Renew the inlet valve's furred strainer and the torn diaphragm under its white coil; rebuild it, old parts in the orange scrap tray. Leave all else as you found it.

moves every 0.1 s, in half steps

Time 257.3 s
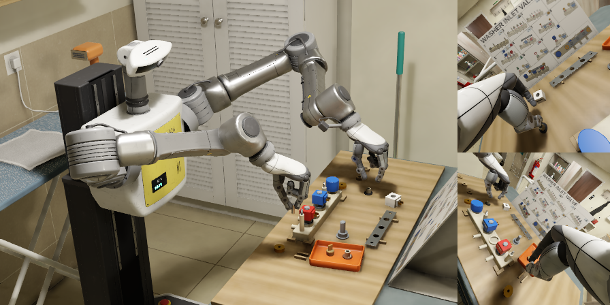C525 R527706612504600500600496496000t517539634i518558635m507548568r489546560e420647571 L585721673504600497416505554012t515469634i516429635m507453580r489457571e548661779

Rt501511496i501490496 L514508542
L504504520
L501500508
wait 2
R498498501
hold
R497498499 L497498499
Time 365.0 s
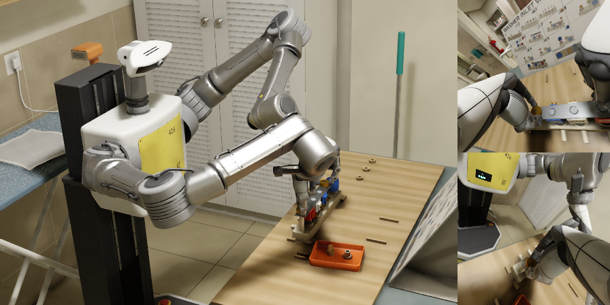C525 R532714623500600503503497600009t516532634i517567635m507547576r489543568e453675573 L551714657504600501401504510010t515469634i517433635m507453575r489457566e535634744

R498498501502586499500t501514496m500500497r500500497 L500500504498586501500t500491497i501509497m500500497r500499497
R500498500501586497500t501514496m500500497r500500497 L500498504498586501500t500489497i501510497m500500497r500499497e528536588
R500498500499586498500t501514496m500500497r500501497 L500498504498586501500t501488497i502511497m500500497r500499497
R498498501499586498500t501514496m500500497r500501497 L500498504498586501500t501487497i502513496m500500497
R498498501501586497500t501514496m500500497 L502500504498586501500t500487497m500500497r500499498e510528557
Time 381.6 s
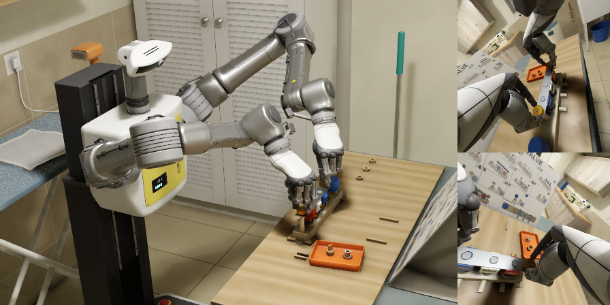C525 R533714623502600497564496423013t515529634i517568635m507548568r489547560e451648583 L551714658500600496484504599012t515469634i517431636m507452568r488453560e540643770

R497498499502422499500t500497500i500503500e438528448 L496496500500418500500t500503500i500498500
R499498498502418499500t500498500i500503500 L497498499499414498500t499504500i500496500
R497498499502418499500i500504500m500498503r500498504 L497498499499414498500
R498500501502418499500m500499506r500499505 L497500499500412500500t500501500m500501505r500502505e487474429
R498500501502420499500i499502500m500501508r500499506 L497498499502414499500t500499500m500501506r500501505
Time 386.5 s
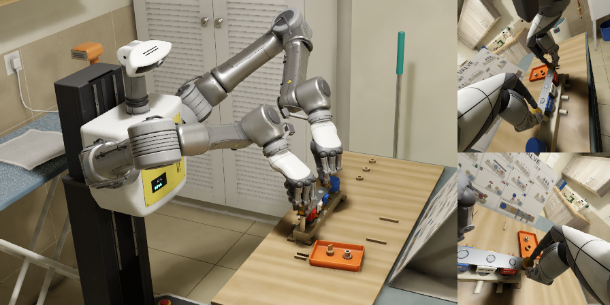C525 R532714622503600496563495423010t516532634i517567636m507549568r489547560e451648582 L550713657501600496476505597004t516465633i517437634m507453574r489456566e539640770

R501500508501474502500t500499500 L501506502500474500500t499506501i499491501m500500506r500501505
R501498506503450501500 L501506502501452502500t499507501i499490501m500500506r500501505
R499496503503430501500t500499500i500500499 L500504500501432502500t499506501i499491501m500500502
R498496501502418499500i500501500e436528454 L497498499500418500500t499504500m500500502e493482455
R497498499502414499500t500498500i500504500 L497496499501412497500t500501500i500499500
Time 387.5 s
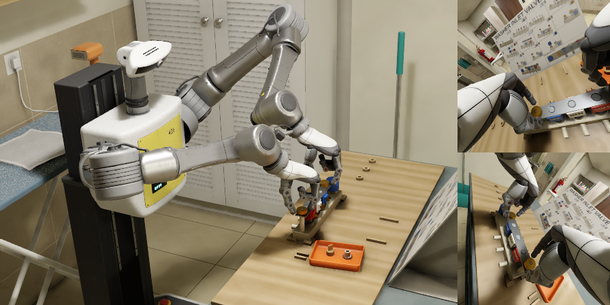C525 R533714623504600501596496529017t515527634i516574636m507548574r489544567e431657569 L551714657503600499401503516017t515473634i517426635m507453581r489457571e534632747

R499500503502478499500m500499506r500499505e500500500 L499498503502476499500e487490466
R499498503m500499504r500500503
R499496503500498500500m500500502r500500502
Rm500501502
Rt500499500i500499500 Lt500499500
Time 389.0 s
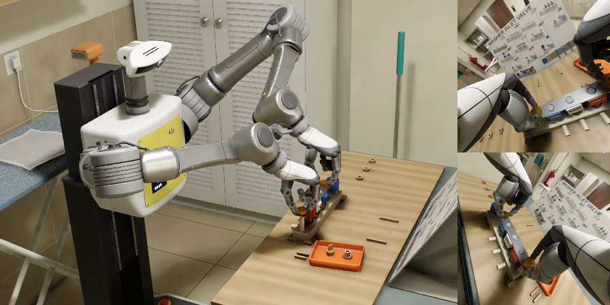C525 R533714622504600501599496509009t515532634i517566635m507547576r489544568e432657569 L551715657504600499406504535009t515468634i517433635m507453577r489457569e535633750

R498498505498556501500t502516496m500500497r500500497 L499498503498556501500t501485496i502513496m500500497r500500497e520522557
R499498507497558499500t502516496i502486496m500500497r500500497 L500498504498560501500t501485496m500500497r500500497
R499498507497558499500t502516496m500500497r500501497 L502498505498560501500t501485496i502513496m500500497r500500497
R501498508500560500500t502516495m500500497r500501497e545480528 L503498507498558501500t501485496m500500497r500499497
R501498506498560501500t502516495m500500497r500501497 L506498508498558501500t501486496m500500497r500499497
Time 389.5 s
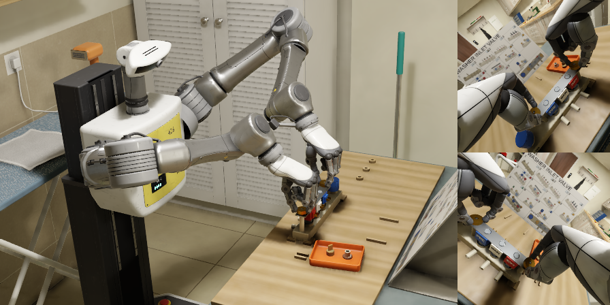C525 R533714622504600500591496459009t516532634i517567636m507547572r489545563e439654573 L550714657503600497436504577007t516466634i517434635m507453573r489456564e539638763

R500498504498560501500t502516496i502485495m500500497r500501497 L508498508498560501500t501486496m500500497r500499497e504514535
R500498504498556501500t502516496m500500497 L507498506498556501500t500487496m500500497
R501500508498548501500t501514496m500501498r500501499 L507498506500548500500t500487496m500500497r500499498
R502500510498538501500 L508500508500538500500t500488497m500499498
R502498510498526501500t501512497m500501499r500501499 L508500508498526501500t500490497i502512496m500499498r500498499
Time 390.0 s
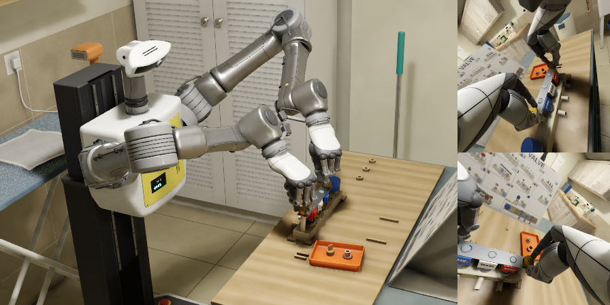C525 R532714622503600497566496425006t516536634i517568636m507548568r489546561e449649581 L550714657501600497473504596003t516463633i517435635m507452569r489454561e539640769

R500500511499516503500t501511497 L507500506498514501500t500491498
Lt499491498
L507500506500502500500t499492498
R501498508 Lt499491497
Lt499491497
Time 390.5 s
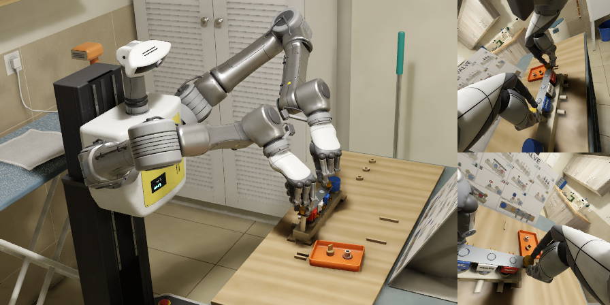C525 R532714622502600497563496422006t516536634i517569636m507549568r489547560e451648582 L550714657500600496477504597003t516463633i518436635m507452568r489453560e539641769

R502498504 L500500504t499491497
Lt499492497
Rt501511497i502482494 Lt499491498i501513496
Lt499491498i502513496
Lt499491498
R499498503 L500498504500500500500t499491497
Lt499491497
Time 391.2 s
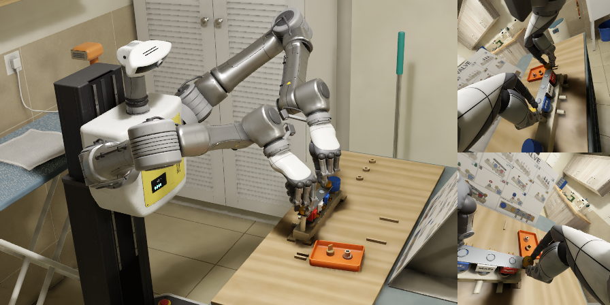C525 R532714621502600497563496422007t516535634i517567636m507549567r489547560e451648582 L549714657501600496478504597001t517461633i518437635m507452567r489453560e539640769

R500498504 Lt499490497i501513496
L502500504t499492498i501512496
Lt500492498
Lt500492498
Rt501510497 Lt500492497
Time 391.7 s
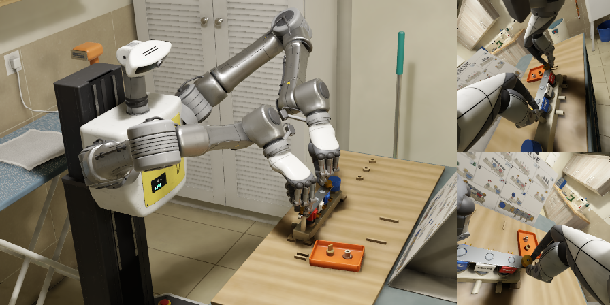C525 R532714621502600497562496422004t516537634i517566635m507548567r489547560e451649582 L549714656501600496478504597000t518456632i518443633m507452567r489453560e539640769

Rt500506498i501490497 Lt500493498
Rt500501500i500498500 Lt499501500i500499500m500500502r500502503
Rt500499500i500501500 Lt497513502i498487502m499501507r500503507
Rt500499500 Lt497519502i498481502m499501511r500500508
Rt500498500i500499499 Li497479502r500502507
Ri500499499 Li499486501m500500505r500501505
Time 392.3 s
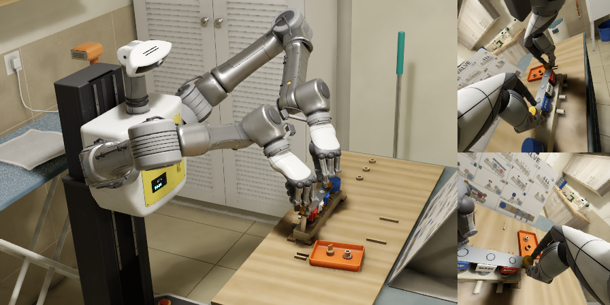C525 R532714621502600497563496422008t516534634i516569636m507549567r489547560e451649582 L549714657501600496478504597017t515472634i516426635m507453578r489455569e539641769

Rt499497500i500502500 Li500496500m500500502
Rt499493500i500507500m500499505r500498504 Li500501500
Rt498490500i500508500r500497507 Lm500500501
Rt499492500i500505500m499499508r500498508 Li500502500
Rm499500507r500499506
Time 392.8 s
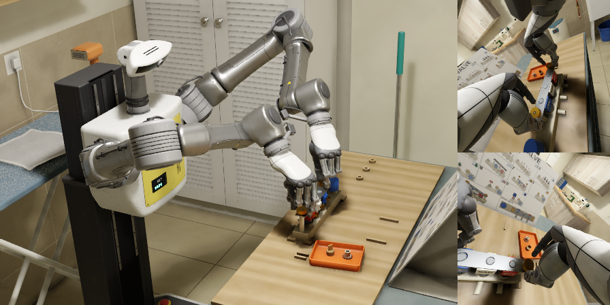C525 R533714622502600497563496422021t514524634i516576636m507547572r489544565e451648582 L550714657500600496478504597021t514475635i516422635m507453580r489456572e539640769

Rt500501500m500500506r500500504
Rm500500502r500500503
Rm500500502
R498496501 L500496500
R498488505 L505488502
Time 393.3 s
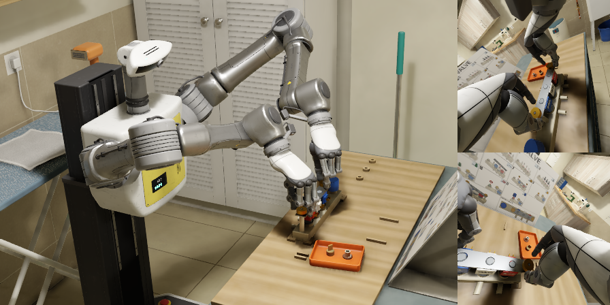C525 R533714622502600497563496422021t514524634i516577636m507547579r489544571e451648582 L550714657500600496478504597021t514475635i516423635m507453580r489456572e539640769

R500478509m500500501 L507478506500498500500
R499468507500498500500 L503466507500496500500
R495466502500492500500 L500460509500494500500
R490468498500484500500 L498458516501486497500
R489472494500478500500 L497462528502478499500
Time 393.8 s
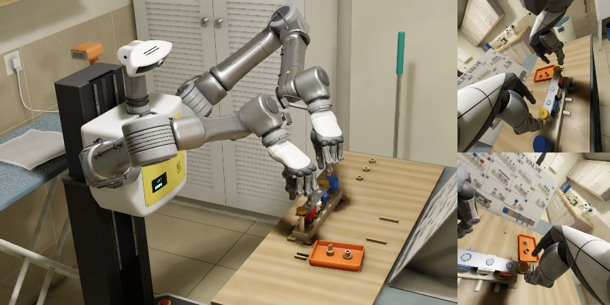C525 R532707622502600497569496427021t514524634i516577636m507547580r489544571e448646582 L551705660501600496470504595021t514475635i516423635m507453580r489456572e537637772

R484474489502472499500 L496470541500474500500e479482531
R480478489502466499500 L497474547500472500500e477484536
R477482486499466498500 L496478552500472500500e477488538
R474484485499466498500 L498480551502472499500
R474488485500466500500 L498484546502476499500
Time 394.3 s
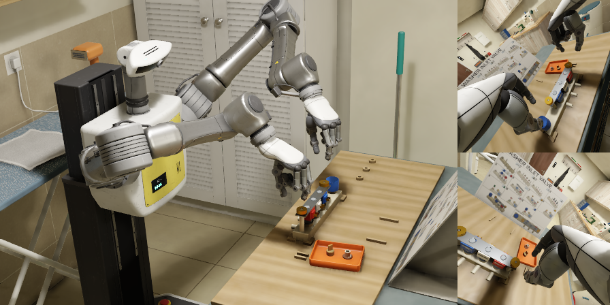C525 R527702619504600497587496450021t514524634i516577636m507547580r489544571e435648575 L551699672502600496448504585021t514475635i516423635m507453580r489456572e530634783

R474488485501464502500 L498486540502480499500
R474490485503466501500 L497486532500488500500
R474490485502466499500e445510480 L497486523500494500500
R474488485502466499500
R474488485500466500500
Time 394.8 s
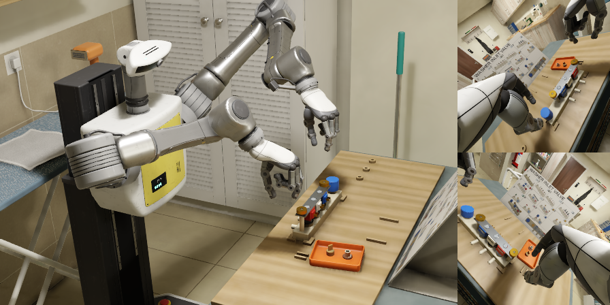C525 R521699615504600499598496479021t514524634i516577636m507547580r489544571e421650569 L551697678503600496441505581021t514475635i516423635m507453580r489456572e528634789

R476490484500470500500
R477490486500476500500
R480488489502484499500
R483488492502490499500
R489492496
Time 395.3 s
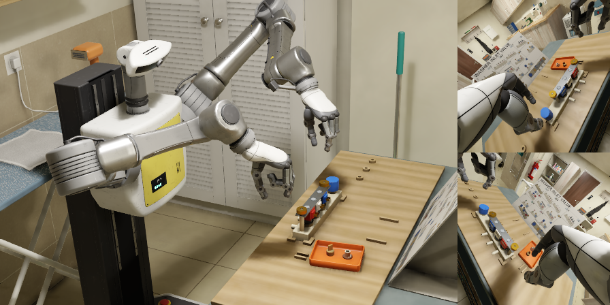C525 R516697612505600500600495496021t514524634i516577636m507547580r489544571e411652567 L551697678502600497441504581021t514475635i516423635m507453580r489456572e528633789

hold
hold
hold
hold
hold
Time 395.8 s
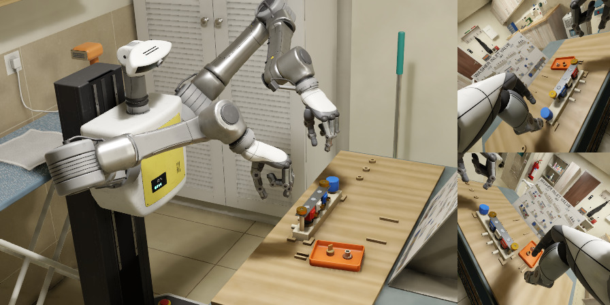C525 R516697612504600500600496496021t514524634i516577636m507547580r489544571e411652567 L551697678502600497441504581021t514475635i516423635m507453580r489456572e528633789

hold
hold
hold
hold
hold
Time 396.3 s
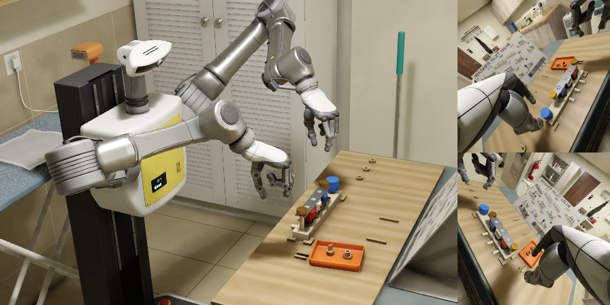C525 R516697612504600500600496496021t514524634i516577636m507547580r489544571e411652567 L551697678502600497441504581021t514475635i516423635m507453580r489456572e528633789

done
